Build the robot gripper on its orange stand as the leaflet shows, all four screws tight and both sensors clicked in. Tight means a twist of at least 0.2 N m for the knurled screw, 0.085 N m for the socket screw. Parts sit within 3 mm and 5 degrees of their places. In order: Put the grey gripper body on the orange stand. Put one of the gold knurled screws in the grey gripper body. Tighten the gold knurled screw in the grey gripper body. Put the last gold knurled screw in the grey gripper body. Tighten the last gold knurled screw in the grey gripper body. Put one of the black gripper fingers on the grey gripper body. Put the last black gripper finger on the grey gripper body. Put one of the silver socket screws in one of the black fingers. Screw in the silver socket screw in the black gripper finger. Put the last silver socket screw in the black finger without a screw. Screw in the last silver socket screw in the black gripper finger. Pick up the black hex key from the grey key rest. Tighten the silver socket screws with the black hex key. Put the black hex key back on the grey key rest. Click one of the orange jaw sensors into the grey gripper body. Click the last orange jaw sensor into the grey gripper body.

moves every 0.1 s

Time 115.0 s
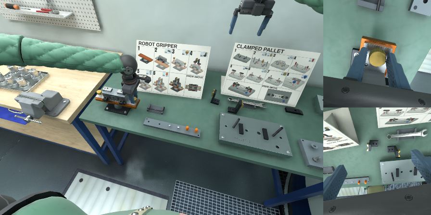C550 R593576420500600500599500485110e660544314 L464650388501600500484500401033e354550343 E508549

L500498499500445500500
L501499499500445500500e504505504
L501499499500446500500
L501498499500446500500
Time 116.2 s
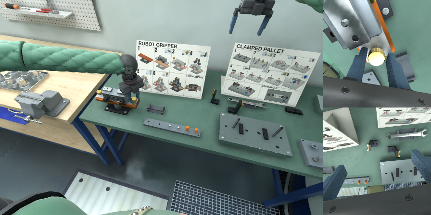C550 R593576420500600500599500485110e660544314 L464650388500600500574500567033e353556342 E508549

L500499499500480500500
hold
L500498499
L500498499500500500467
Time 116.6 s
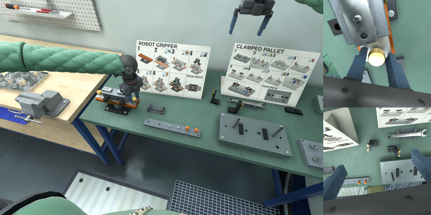C550 R593576420500600500599500485110e660544314 L464650388500600500568500574033e353557342 E508549

hold
hold
hold
L501499499501512500500
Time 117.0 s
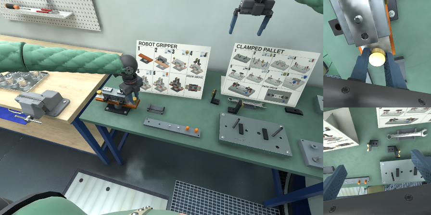C550 R593576420500600500599500485110e660544314 L464650388500600500569500573026e353557342 E508549

L501499499501533500500e506499505
L501499499500548500500
L501499499500552500500e507497506
L501499499500553500500
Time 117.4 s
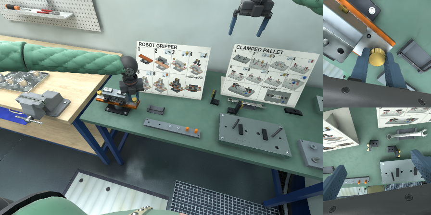C550 R593577420500600500599500485110e660545315 L464651388500600500599500511026e353556342 E508549

L501499499500552500500e507497506
L501499499500552500500
Re494502506 L501499499500553500500e506497506
L500499499500552500500
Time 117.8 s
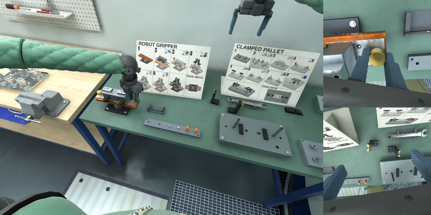C550 R593576420500600500599500485110e660543315 L464650388500600500578500437026e354552343 E508549

L500499499500553500500e507496506
L500499499500553500500
L501499499500552500500
L501499499500552500500e506499506
